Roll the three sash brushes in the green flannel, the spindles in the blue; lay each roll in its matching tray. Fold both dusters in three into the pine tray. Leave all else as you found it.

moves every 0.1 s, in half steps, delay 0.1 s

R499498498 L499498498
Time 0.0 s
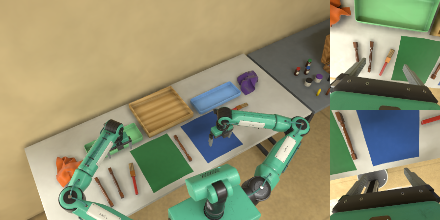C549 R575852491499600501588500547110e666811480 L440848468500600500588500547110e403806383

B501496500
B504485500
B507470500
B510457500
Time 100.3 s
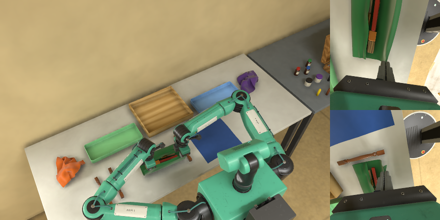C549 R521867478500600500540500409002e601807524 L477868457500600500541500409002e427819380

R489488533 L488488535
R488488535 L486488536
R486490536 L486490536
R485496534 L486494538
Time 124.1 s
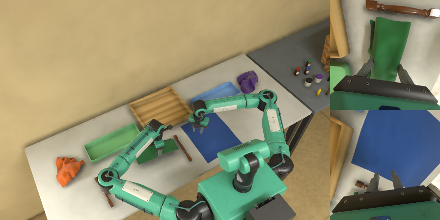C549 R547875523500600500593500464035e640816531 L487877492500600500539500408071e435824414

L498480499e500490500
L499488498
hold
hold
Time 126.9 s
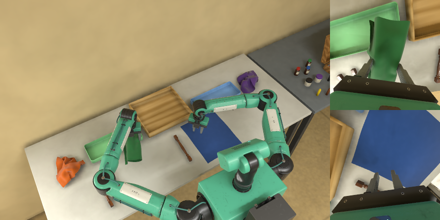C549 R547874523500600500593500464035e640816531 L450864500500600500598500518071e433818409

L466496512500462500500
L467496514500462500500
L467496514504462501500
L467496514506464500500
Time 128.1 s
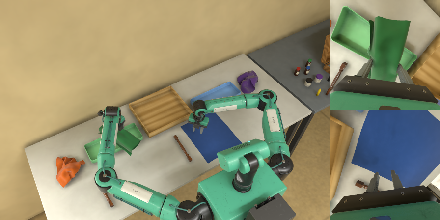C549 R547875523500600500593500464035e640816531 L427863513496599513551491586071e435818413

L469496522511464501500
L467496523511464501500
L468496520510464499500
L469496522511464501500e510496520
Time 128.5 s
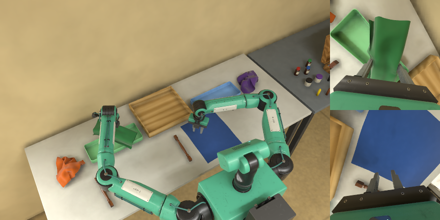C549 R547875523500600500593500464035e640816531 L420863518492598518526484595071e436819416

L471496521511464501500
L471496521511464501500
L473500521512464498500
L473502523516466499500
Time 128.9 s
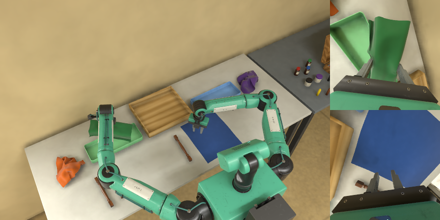C549 R547875523500600500593500464035e640816531 L413864523487596523500477597071e438819419

L473504523518468499500
L474504525520468498500
L476504524520470498500
L478504523522470497500
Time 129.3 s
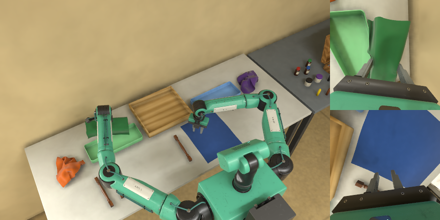C549 R547875523500600500593500464035e640816531 L408865528483593531480465592071e438821420

L480506523523468499500
L482506522520470498500e505510511
L484504517516476499500e507504508
L489500512513482500500
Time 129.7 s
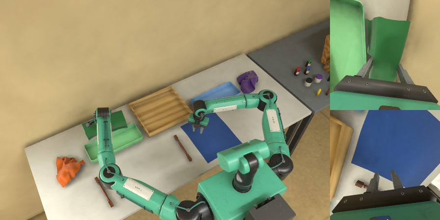C549 R547874523500600500593500464035e640816531 L403867533476588540460453579071e438823420

L495498506508490500500
hold
hold
hold
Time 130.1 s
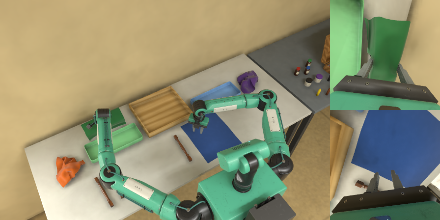C549 R547875523500600500593500464035e640816531 L401867535474586543455450574071e438824420

hold
hold
hold
L504494499
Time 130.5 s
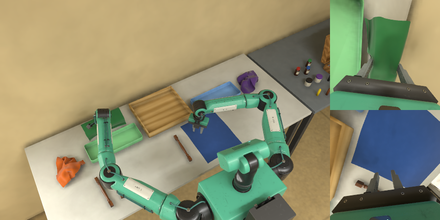C549 R547875523500600500593500464035e640816531 L401867535474586543455450574071e438824420

hold
hold
L503498497
hold
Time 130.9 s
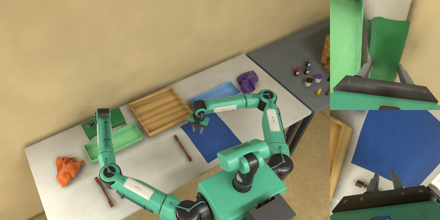C549 R547875523500600500593500464035e640816531 L402867535474586543455450574071e438823420

hold
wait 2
L503500497
L505504494
L505508494
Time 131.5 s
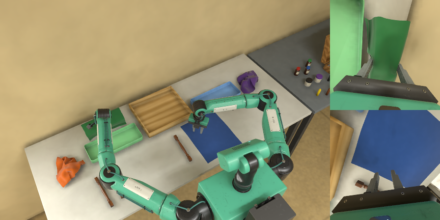C549 R547875523500600500593500464035e640816531 L402868534474586543455450574071e438824419

L505508494
L505508494
L505506494
L505506494
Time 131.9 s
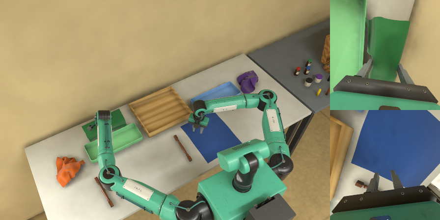C549 R547875523500600500593500464035e640816531 L402870533474586543455450574071e437825418

L505508494
L505508494
L505508494498500501500
L505508494
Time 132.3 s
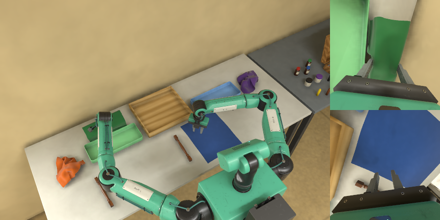C549 R547875523500600500593500464035e640816531 L403873533474587542455450574071e437826417

L506506494
L508504491
L507504489
L507504489
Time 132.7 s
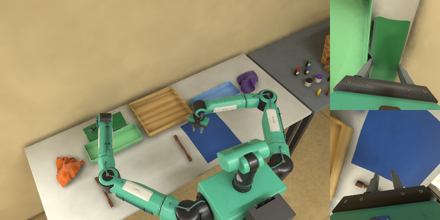C549 R547875523500600500593500464035e640816531 L404875531474587542455450574071e436827416

L505502490
L507500489
L509500489
L509498489
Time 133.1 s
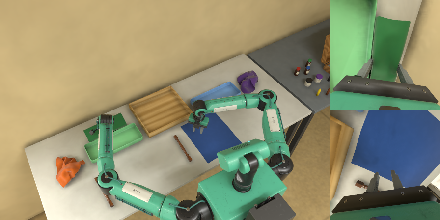C549 R547875523500600500593500464035e640816531 L405876529474587542455450574071e435827414

L509498487
L507500488
L507502489
L507502489
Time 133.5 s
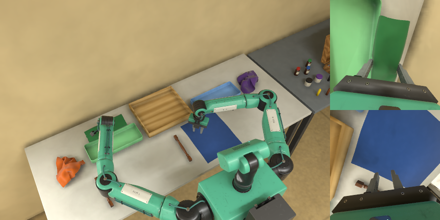C549 R547875523500600500593500464035e640816531 L406876527474587542455450574071e434828411

L509504489
L509502489
L507502489
L507502489
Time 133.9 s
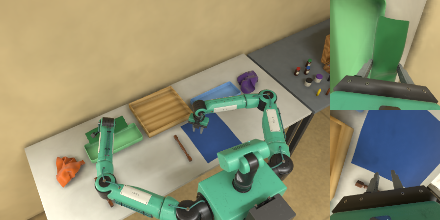C549 R547875523500600500593500464035e640816531 L407877525474587542455450574071e433828409

L508502491
L508500491e499496498
L507502489
L507502489
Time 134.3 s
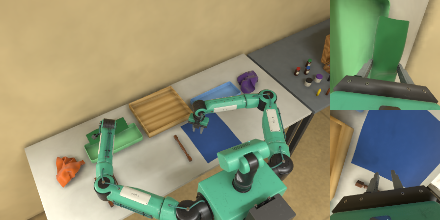C549 R547875523500600500593500464035e640816531 L408878524474587542455450574071e432828407

L507502489
L508502491
L507502489
L507502489
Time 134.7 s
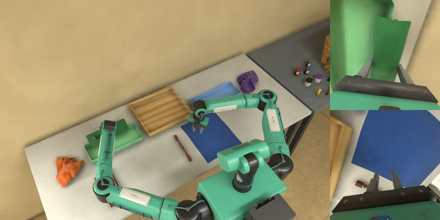C549 R547875523500600500593500464035e640816531 L410879522474587542455450574071e432828405

L507502489
L507502489
L507502489
L508502491
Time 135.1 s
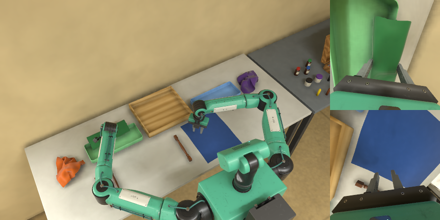C549 R547875523500600500593500464035e640816531 L411881520474587542455450574071e431829403

L510502491
L507502489
L507500489
L507500489
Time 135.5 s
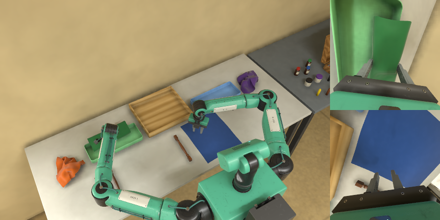C549 R547875523500600500593500464035e640816531 L412882518474587542455450574071e430829401

L507502489
L507502489
L509500489
L509500489
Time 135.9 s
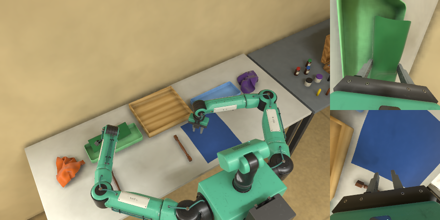C549 R547875523500600500593500464035e640816531 L413882516474587542455450574071e430830399

L509500489
L507500489
L506500492
hold
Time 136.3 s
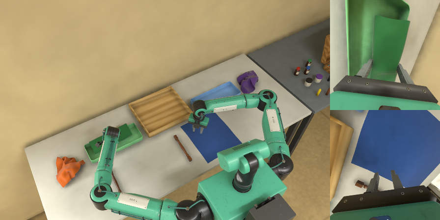C549 R547875523500600500593500464035e640816531 L414883514474587542455450574071e429830397

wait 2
L503496497
L506496494
L507496489499500498500
L509498489498500499500
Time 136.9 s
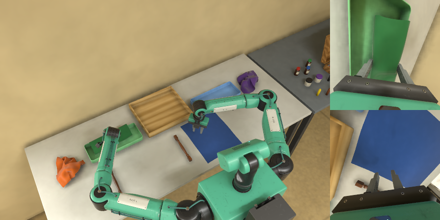C549 R547875523500600500593500464035e640816531 L415883513474587542455450574071e429830396

L509498489498500499500
L509500489495498497500
L507500489492500494500
L508502491489500493500e504492520
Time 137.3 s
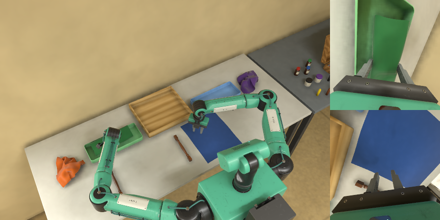C549 R547875523500600500593500464035e640816531 L416884511476589539454455576071e429830396

L504504493485500492500
L505504494484500490500
L503504497484500490500
L503506497484500490500
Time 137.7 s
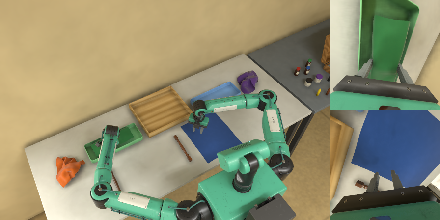C549 R547875523500600500593500464035e640816531 L417885510482594530451465580071e430828401

L503506497484500490500
L503506495484500490500
L505506496484500490500
L503506497484500490500
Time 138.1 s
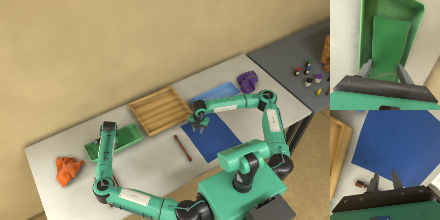C549 R547875523500600500593500464035e640816531 L417886510489598519449478583071e432828407

L503506497485500492500
L503508495485498492500
L503508495483500491500
L503506497485500492500
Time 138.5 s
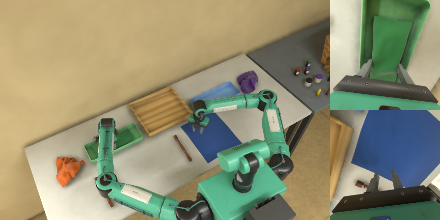C549 R547875523500600500593500464035e640816531 L417887509496600507448492585071e435828414

L503506497490500495500
L503504497495500497500
hold
hold
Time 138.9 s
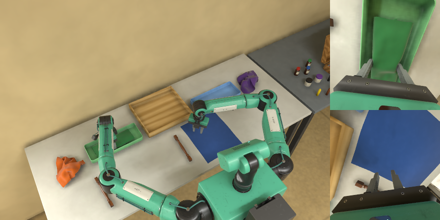C549 R547875523500600500593500464035e640816531 L418888509500600500448500585071e437829417

hold
L501504498
L501506498
L501508498
L502498499500500500500
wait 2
L501498498
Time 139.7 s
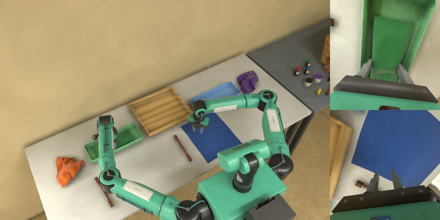C549 R547875523500600500593500464035e640816531 L418888509501600500448500585071e437829417

hold
hold
L501498498501500502517
hold
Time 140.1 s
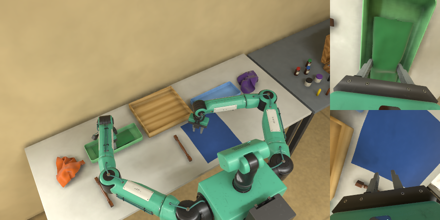C549 R547875523500600500593500464035e640816531 L418888509500600500448500585083e437829417

hold
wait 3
L502490499
L501482498
L502472499
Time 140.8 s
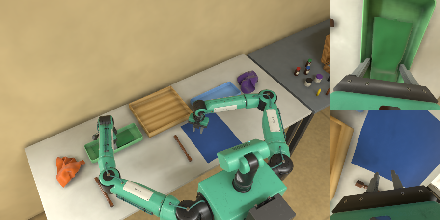C549 R547875523500600500593500464035e640816531 L417886509500600500448499585088e437828417

L502466499
L502462499
L501462498
L503468497
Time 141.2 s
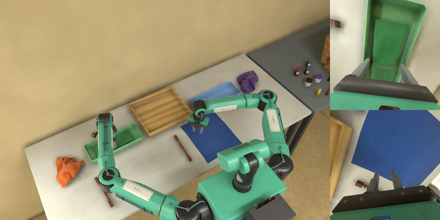C549 R547875523500600500593500464035e640816531 L417879509500600501448499585088e436825417

L503478497
L502488499
hold
hold
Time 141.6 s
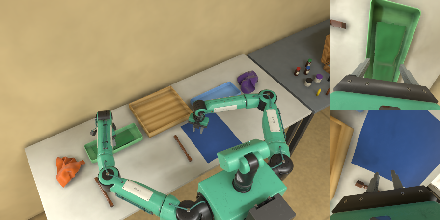C549 R547875523500600500593500464035e640816531 L417876509500600500448500585088e437824417

hold
R499498496500496500500 L506478492
R496498493500492500500 L510460484500502500497
R492498488500488500500 L510460472500510500500
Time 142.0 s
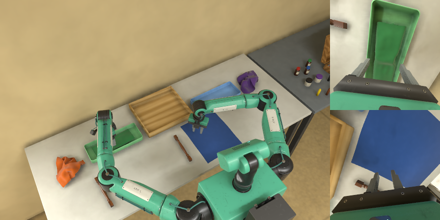C549 R547875523500600500594500466035e639816531 L418873508500600501448499586085e436823415

R489500485500484500500 L511474461500522500496e485488473
R485500486500482500500 L510488457500530500500e484492469
R486500488500482500500 L508496458499534498497
R488500487500482500500 L508502458498534499500
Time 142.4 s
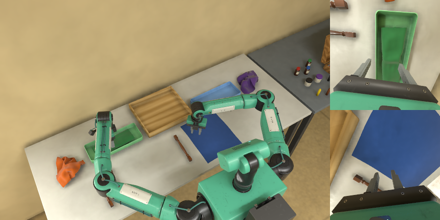C549 R543875520500600500598500480035e636816531 L420870499500600500469500595078e432821407

R487498485500482500500 L508502458500534500496
R487500485500480500500 L509502455500536500500
R487500485501482502500 L509500455500534500496
R487500485501482502500 L510500457500534500500
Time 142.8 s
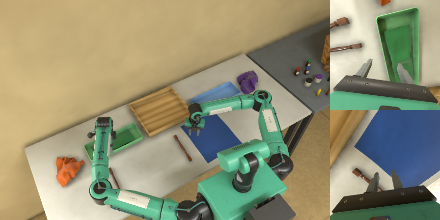C549 R540875517500600500600500493035e632817531 L421870490500600501494499600070e429822397

R488498487500482500500 L508502458500534500496
R488498487500482500500 L507502456498536501500
R487500485500482500503 L507502456498536499496
R487500485500482500500 L509502455499536498500e496496466
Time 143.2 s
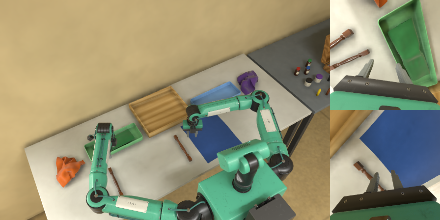C549 R537875514500600500600500507038e629817531 L423871480500600500520500598062e427823388

R488500487500482500500 L510502457500534500496
R490498486500482500500 L510500457500534500500
R489498485500482500500 L510502457500534500496
R487500485500482500500 L509502455500536500500
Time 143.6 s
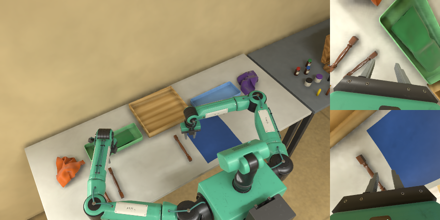C549 R534875511500600500598500520038e625817531 L424872471500600500545500589054e426823379

R488500487500482500500 L507502456500536500497
R488500487500482500500 L508502458500534500500
R488500487499482502500 L510502457498534501496
R488500487499482502500 L510502457498534501500
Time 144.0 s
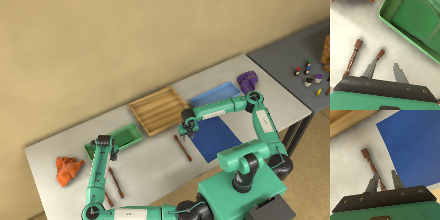C549 R531876509500600500595500531038e621818530 L425873463500600500564500577047e426824370

R490500488500482500500 L508500458500534500496
R490500488500482500500 L508500458499534498500
R490500486500482500500 L508502458499534498497
R485504486500486500500 L510508457500532500500
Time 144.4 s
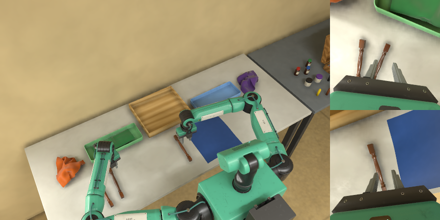C549 R528876506500600500589500545038e618818530 L427874454501600500583500556040e427824361

R482508482500492500500 L510512457500528500500
R480512483500496500500 L511520459500516500500
R483512486 L510526465500506500500
L508518479
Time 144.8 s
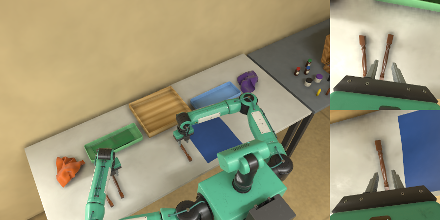C549 R524879503500600500588500547038e613820529 L428879446500600500588500547040e428825353

R501502496
hold
hold
R502504499 L504504499
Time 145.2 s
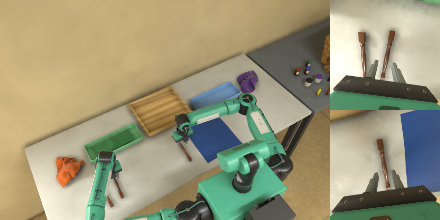C549 R524879503500600500588500547038e613820529 L429879446500600500588500547040e428825352

R502512499501500502496e500498500 L504514501498500501495
R504522499e496506499 L506524500
R504526499 L507528502501500502500
R504530499500502500500 L507532502
